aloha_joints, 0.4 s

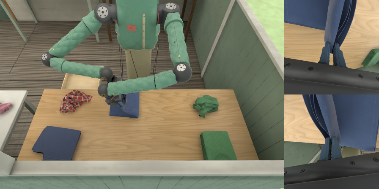R joints 44 56 -64 135 71 -72 71, 507 -126 988, 0 43 -90, 0 -90 -43, 4. L joints 86 7 -105 97 84 -101 -88, 647 -124 990, 0 44 -90, -1 90 44, 10. Torso joints 815. Base. Camera 1342 19 2116, -57 1 -82, 1 100 1
[1.503, 0.117, -1.839, 1.685, 1.473, -1.754, -1.543, 0.09, 0.768, 0.985, -1.124, 2.364, 1.232, -1.262, 1.238, 0.04, 0.815, 0.000, 0.000, 0.000]

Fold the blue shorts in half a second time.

[1.520, -0.073, -1.952, 1.495, 1.543, -1.759, -1.554, 0.05, 0.668, 1.153, -1.103, 2.316, 1.353, -1.024, 1.002, 0.00, 0.815, 0.000, 0.000, 0.000]
